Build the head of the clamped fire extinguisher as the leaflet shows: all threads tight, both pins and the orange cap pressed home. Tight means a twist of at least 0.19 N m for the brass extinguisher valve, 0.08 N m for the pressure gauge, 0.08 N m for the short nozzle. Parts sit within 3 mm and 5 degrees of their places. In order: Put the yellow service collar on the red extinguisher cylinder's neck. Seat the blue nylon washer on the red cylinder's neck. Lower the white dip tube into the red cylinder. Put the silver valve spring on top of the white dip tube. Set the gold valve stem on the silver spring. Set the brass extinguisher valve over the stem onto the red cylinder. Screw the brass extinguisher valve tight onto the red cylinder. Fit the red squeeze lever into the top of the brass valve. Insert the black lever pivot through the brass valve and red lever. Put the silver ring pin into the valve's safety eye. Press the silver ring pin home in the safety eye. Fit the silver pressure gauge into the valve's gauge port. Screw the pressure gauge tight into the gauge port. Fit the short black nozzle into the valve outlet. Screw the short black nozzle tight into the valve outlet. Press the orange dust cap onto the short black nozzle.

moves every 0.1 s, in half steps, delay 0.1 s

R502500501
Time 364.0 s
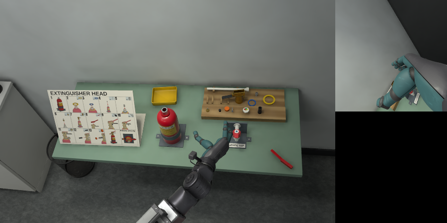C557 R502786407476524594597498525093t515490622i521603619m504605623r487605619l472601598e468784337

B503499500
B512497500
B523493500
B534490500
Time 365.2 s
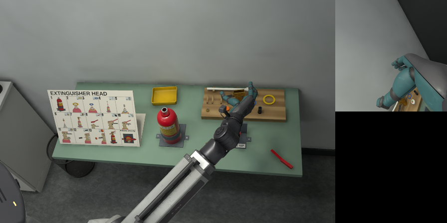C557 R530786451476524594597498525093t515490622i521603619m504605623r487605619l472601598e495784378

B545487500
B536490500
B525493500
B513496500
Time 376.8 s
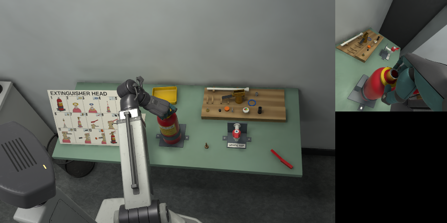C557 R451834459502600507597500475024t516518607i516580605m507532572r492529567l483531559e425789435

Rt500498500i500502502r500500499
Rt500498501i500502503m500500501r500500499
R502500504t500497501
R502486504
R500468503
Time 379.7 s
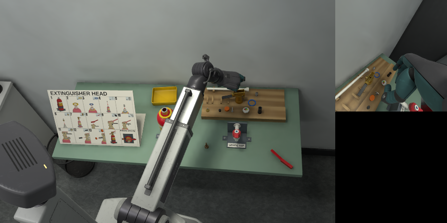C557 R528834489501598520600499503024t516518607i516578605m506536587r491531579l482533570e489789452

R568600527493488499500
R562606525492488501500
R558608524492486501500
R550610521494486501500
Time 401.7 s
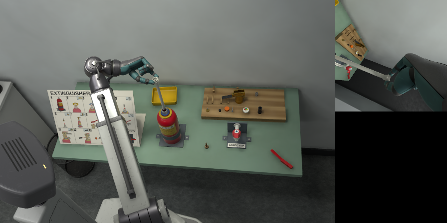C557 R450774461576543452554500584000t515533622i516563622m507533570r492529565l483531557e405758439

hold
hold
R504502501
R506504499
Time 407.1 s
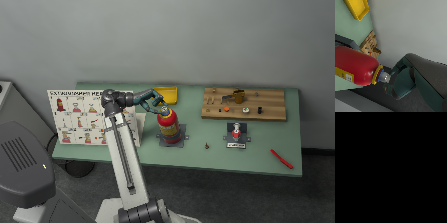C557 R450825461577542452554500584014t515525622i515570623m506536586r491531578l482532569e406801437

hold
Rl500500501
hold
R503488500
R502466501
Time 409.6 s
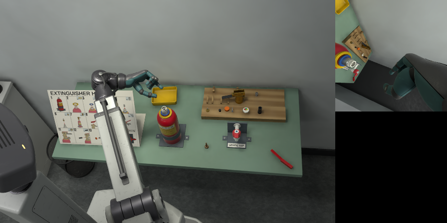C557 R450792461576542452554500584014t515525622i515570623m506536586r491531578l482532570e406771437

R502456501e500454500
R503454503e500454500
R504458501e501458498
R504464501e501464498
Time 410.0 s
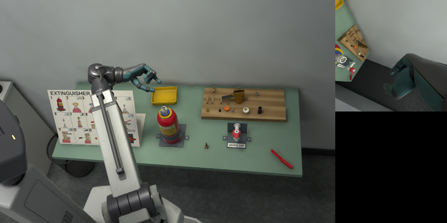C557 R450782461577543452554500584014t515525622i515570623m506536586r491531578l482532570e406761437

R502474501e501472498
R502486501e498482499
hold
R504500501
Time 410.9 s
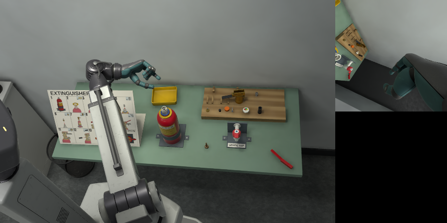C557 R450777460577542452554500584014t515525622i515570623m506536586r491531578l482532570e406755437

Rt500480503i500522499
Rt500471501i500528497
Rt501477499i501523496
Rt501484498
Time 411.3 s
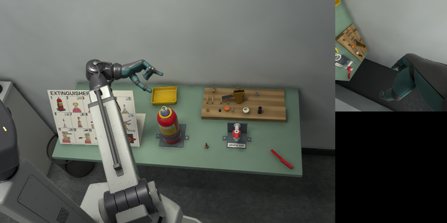C557 R450777460577542452554500584050t515501624i515595621m506536587r491531578l482532570e406755437

Rt500492498
hold
hold
R528510507506502508500t500503500i500497501
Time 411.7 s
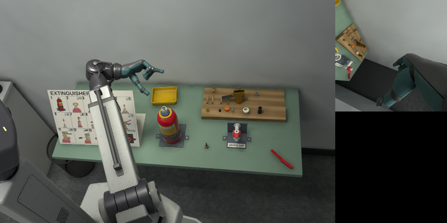C557 R450777460577542452554500584065t515490622i516603619m506536587r491531578l482532570e406755437

R557522513514504514500t500507500i500494502
R590530514518506520500t500510500i500491503
R612534514521508522500t500510500i500490503
R624538516522508523500t500509497i499490497
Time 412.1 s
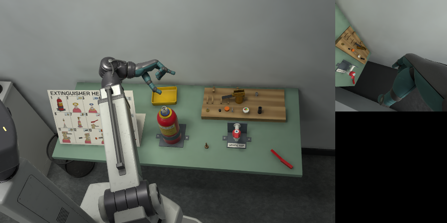C557 R464783463569555454557497582053t515499622i516596621m506536587r491531578l482532570e416755437

R627540518522508523500t500511490i499490491
R627542521525508523500t500510487i500490485
R626544523525508523500t501509489i502490487
R623548523525508523500t501508492i502490492
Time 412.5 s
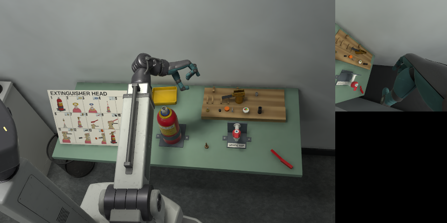C557 R490793467555574460563495577032t515512611i515582610m506536587r491531578l482532570e442757439

R621554526525508523500t501509495i501490497
R617560531527506524500t501510496i501494499
R616562535527508524500t501510498i501495500
R612568537527508524500t501504499i501495500
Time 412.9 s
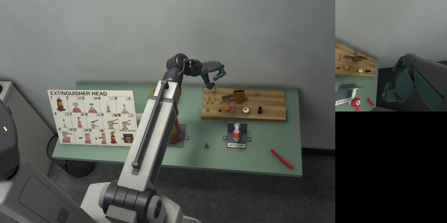C557 R515805473537589472569493572016t517524604i517571605m506536586r491531578l482532570e468761441

R605574539528508526500t500502500
R600580543527510527500
R594584546527510527500t500502500
R585590551530510527500t500500499i500497499r500500499
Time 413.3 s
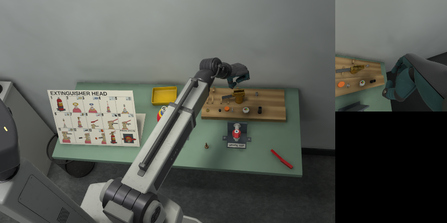C557 R537822482517598488576495565010t517527604i518567605m506536586r491531578l482532570e494771445

R576596552530510527500t501503498i501493497m500499497r500499497l501499498
R567600554530510527500t500501500i499500500m500500501r500500499l500500501
R557604557528510528500i499502501m500500501
R547610559528510528500r500500501
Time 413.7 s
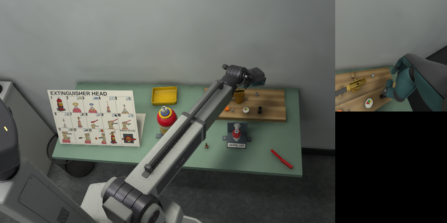C557 R551843494496600508581498558006t518530603i518564604m506536586r491531577l482532570e516787451

R538614557528510528500
R525618554528510528500
R516614550528510526500
R508596535522508521500
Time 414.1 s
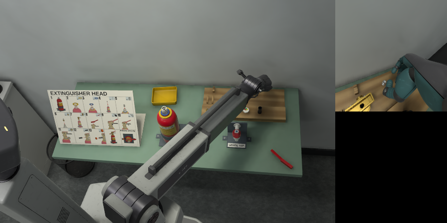C557 R558868507477593529585505552007t517529604i518566605m506536587r491531579l482532571e531810456

R502572517516506515500
R501540506509504508500
hold
hold
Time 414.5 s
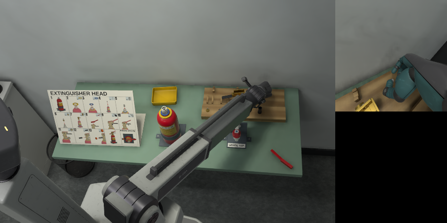C557 R559880511470587539587508549007t517529604i518566605m506536587r491531579l482532571e536827457

R499500502
hold
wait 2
R497500500
hold
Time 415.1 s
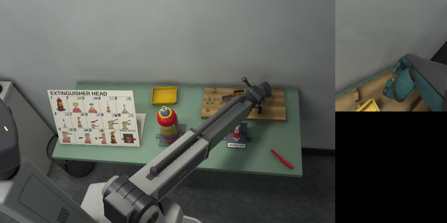C557 R558880511470587539587508549007t517529604i518566605m506536587r491531579l482532571e536827457

hold
hold
R503508497500502503500
R505514494
R504520495
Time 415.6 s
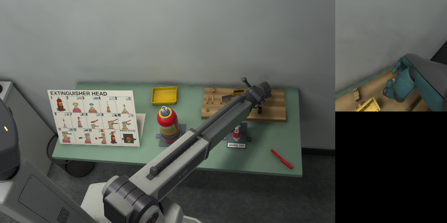C557 R558881510470587540587508549007t517529604i518566605m506536587r491531579l482532571e536827457

R501522498
R500522500
R500522500
hold
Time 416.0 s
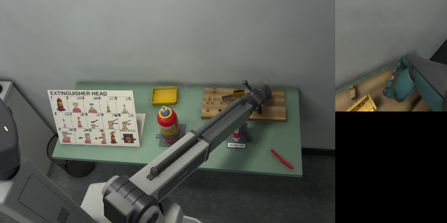C557 R559885510469586540587509548007t517529604i518566605m506536587r491531579l482532571e536831456

R499504502
hold
R500500500
hold
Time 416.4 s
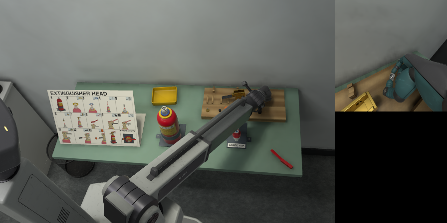C557 R558887510469586540587509548007t517529604i518566605m506536587r491531579l482532571e536833456

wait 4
Rt500503500i500496499
R500502500t500505500i501495499
Ri501495499
Rt500503500i501495499
Ri500495499
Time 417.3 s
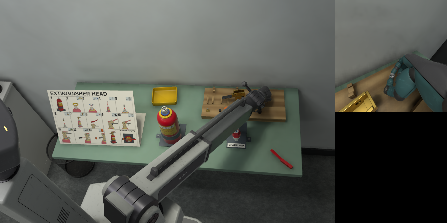C557 R558887510469586540587509548000t517533604i519561604m506536587r491531579l482532571e536833456

Rt500498499i500499499r500500499
Rt500501498i500498498m500499497r500499497l501500497
Rm500498496r500499496l502499496
Rt501503499i501497499m500498496r500499496
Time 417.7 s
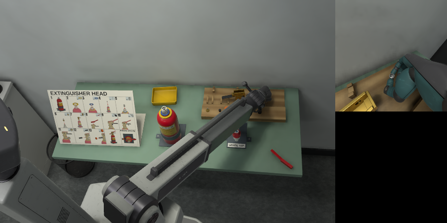C557 R558887510469586540587509548000t517533603i519559603m506536585r492531577l482532569e536833456

Rm500498496r500499496l501499496
R502498501t500502500m500498496r500499496
R502486501m500499496r500499496l501500497
R500470500i500496498m500499497r500499496l501500497
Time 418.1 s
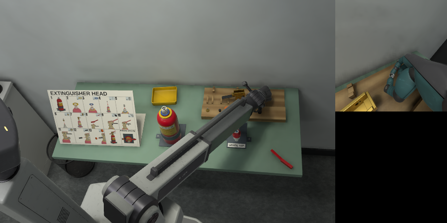C557 R559887510469586540587509548000t518535604i519559604m506533580r492530573l483531564e536833456

R497450497500494500500
R491432492500488500500m500500497r500500497
R474414481500480500500
R454404470500472500500
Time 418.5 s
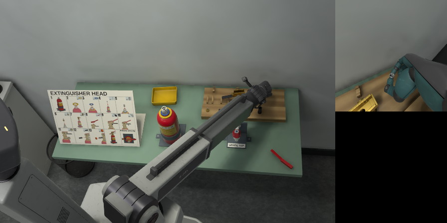C557 R557874508467586538584508554000t518535604i519559604m506533577r492529570l483531561e536824455

R439406461499468502500
R430412453499466502500r500500498
R422420450500464503500
R415426449502464501500
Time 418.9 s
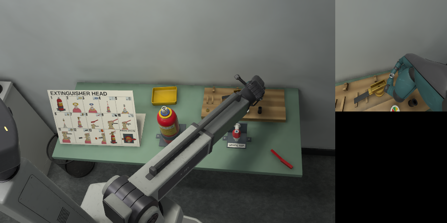C557 R543854499459587529569509572000t518535604i519559604m506533576r492529569l483531561e531806446

R411430448500464500500
R408434448499462502500
R407438450500462503500
R404442450500462503500
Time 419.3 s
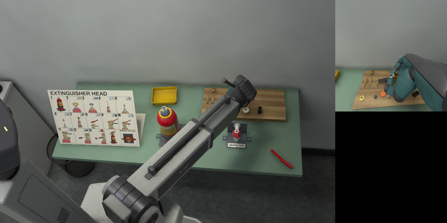C557 R523839487453587517547508588000t518535604i519559604m506533576r492529569l483531561e521792435

R401444450499462502500
R400448452497460503500
R397450455499458504500
R395452455500458503500
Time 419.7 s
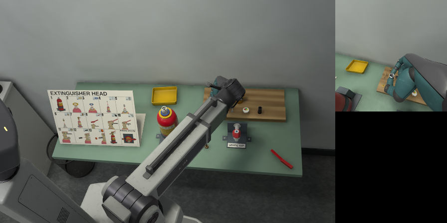C557 R501827476450587503521509597000t518535604i519559604m506533576r492529569l483531561e509781428

R393454457499456502500
R392458458499454502500
R388464463500452503500
R384468465499448504500
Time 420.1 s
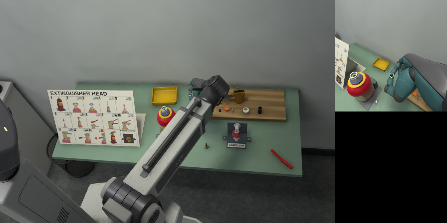C557 R478817466452587487488508599000t518535604i519559604m506533576r492529569l483531561e496773425

R383482469497440503500
R391498475499438502500
R425522485499450502500
R463540495499468502500
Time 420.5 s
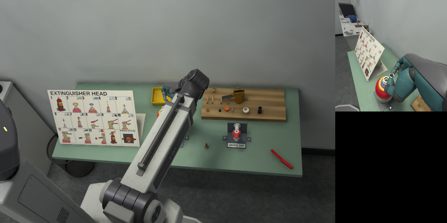C557 R454815459461587468449508585000t518535604i519559604m506533576r492529569l483531561e481769429

R487530500500484503500
hold
R502502501
hold
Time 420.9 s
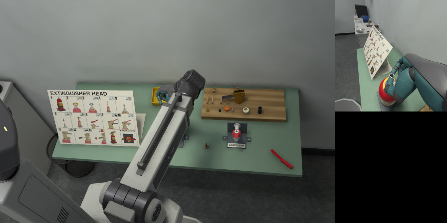C557 R451819458464586464440508579000t518535604i519559604m506533576r492529569l483531561e478774433

hold
hold
hold
R503500503
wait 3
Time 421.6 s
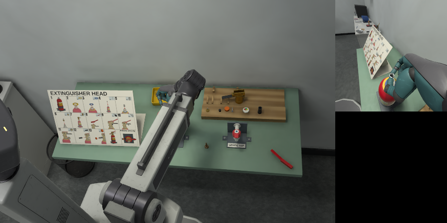C557 R451820458464586464440508579000t518535604i519559604m506533576r492529569l483531561e479774433

R502514504503500505500
R501526508506500508500
R502526507505500507500
R502522501
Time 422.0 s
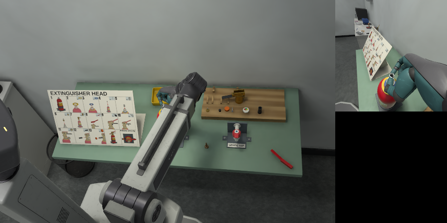C557 R451823459461586467439503580000t518535604i519559604m506533576r492529569l483531561e480777433

R502512501
hold
R502500501
hold
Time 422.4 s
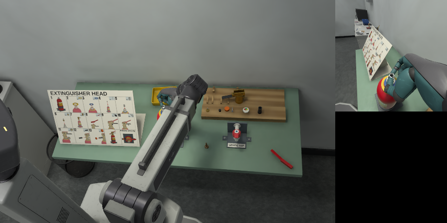C557 R451825459460586467439503580000t518535604i519559604m506533576r492529569l483531561e480780433

Ri501497499
R502502501t500500499i500499500r500500499
Rt500499500i500501500r500500499
Rr499500500
R502502501t500499500i500501500r499500500
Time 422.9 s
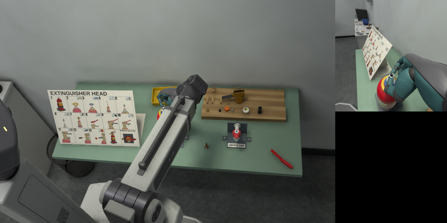C557 R451825459460586467439503580000t518534604i519560604m506533576r492529569l483531561e480780433

Rt500499500i500501500r500500499
Rt500496502i499503501r500500499
Rt500493501i499507501m500501503r500501502l500500502
Ri498508501m500502505r500501503l499501506
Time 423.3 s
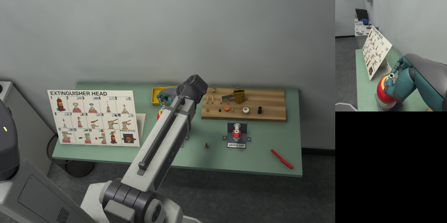C557 R451826459460586467439503580000t518532604i519561604m506533576r492529569l483531561e480780433

Rt500497499i499504501m500502505r500500505
Rt500501499m500502505r500500505l500501506
Rt500501499m500502507r499502505l500501505
R502484501i500499499r499502503
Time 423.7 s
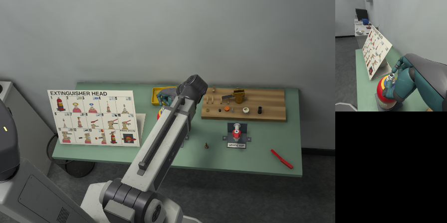C557 R451826459460586467439503580009t518527604i517568606m506535581r492530575l482531567e480780433

R502462501t500504499i501496498m500500502r500501500l500501501
R515454510515498491500t500502500i501498499m500500501r500500501l500501501
R536462522538498479500t500502499i500497499r500500499l501500500
R559496538544498471500t500505498i501494498m500499497r500499496l501499497
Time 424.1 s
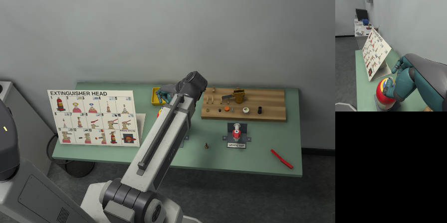C557 R453819460463588471439501579006t518530604i518565604m507536586r492531578l482532570e480775432

R578540550538498472500t500499500i500499500m500501500r499500500l500500501
R585572557529498474500t500498501i500502501r500500501
R585586557523498475500l500501502
R579592555519496474500
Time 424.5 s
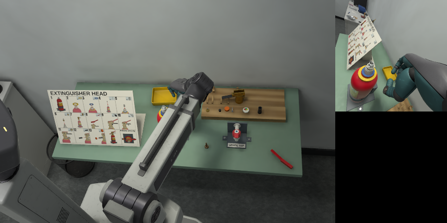C557 R468826471482598497437491577004t518531603i518563604m507536586r491531578l481532570e486777432

R575596554516496474500
R570600550514496473500
R567606547512494473500
R561610542510492475500
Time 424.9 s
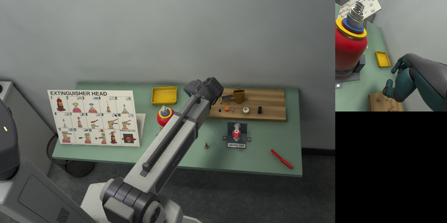C557 R485846482500600509433494574006t518530604i518565605m507537586r492531578l482532570e494792439

R555614537509490474500
R540602527505492478500
R521584515504494485500
R506554505502496491500
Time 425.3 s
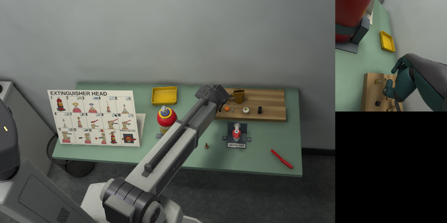C557 R497869490516598515428502569006t518530604i518565605m507537586r492531578l482532570e499810446

R500522500
R500504500
hold
hold
